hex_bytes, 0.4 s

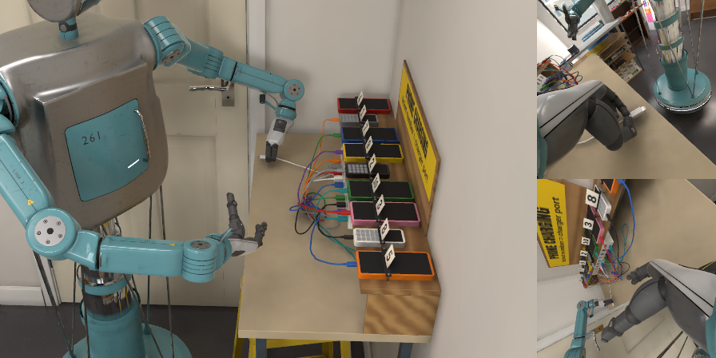R -45 871 1152, 7 -21 98, 58 80 13, 96, tips 15 -12 123, 21 106 124, 4 106 125. L 8 1065 1678, -17 98 3, 18 0 98, 0, tips 18 -37 106, 19 -52 107, 7 -44 69. Base. Camera 1072, 0 56 83, 100 0 0

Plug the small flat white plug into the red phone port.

8008008008008008000008008008008008008008008008007F08226208E782C332FF180A7E17F780F82C7F38017FF7F2800800800
